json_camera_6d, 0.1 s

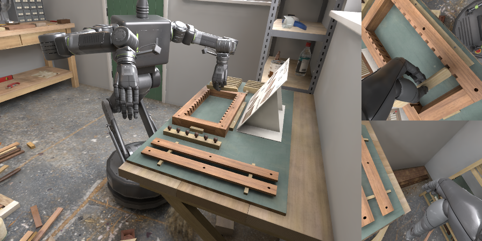R -157 -44 807, -5 88 47, 20 47 -86, 96, tips 15 -12 123, 21 106 124, 4 106 125, -13 107 122, -28 104 102. L 209 -184 1338, 24 55 80, 38 -81 44, 0, tips 15 -39 124, 22 -55 125, 7 -54 125, -10 -43 55, -22 -41 51. Base. Camera 1333, 5 -88 -47
{"right": {"position": [-0.157, -0.044, 0.807], "rotation": [0.979, -0.050, 0.198, 0.198, 0.472, -0.859], "gripper": 0.096, "thumb": [0.015, -0.012, 0.123], "index": [0.021, 0.106, 0.124], "middle": [0.004, 0.106, 0.125], "ring": [-0.013, 0.107, 0.122], "little": [-0.028, 0.104, 0.102]}, "left": {"position": [0.209, -0.184, 1.338], "rotation": [-0.892, -0.200, 0.405, 0.383, -0.810, 0.444], "gripper": 0.000, "thumb": [0.015, -0.039, 0.124], "index": [0.022, -0.055, 0.125], "middle": [0.007, -0.054, 0.125], "ring": [-0.010, -0.043, 0.055], "little": [-0.022, -0.041, 0.051]}, "base": [0.000, 0.000, 0.000]}

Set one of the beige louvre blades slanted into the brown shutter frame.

{"right": {"position": [-0.157, -0.046, 0.808], "rotation": [0.979, -0.050, 0.198, 0.198, 0.471, -0.860], "gripper": 0.096, "thumb": [0.015, -0.012, 0.123], "index": [0.021, 0.106, 0.124], "middle": [0.004, 0.106, 0.125], "ring": [-0.013, 0.107, 0.122], "little": [-0.028, 0.104, 0.102]}, "left": {"position": [0.208, -0.178, 1.344], "rotation": [-0.890, -0.205, 0.407, 0.387, -0.812, 0.437], "gripper": 0.000, "thumb": [0.022, -0.080, 0.099], "index": [0.019, -0.033, 0.114], "middle": [0.004, -0.035, 0.112], "ring": [-0.010, -0.043, 0.056], "little": [-0.021, -0.041, 0.051]}, "base": [0.000, 0.000, 0.000]}
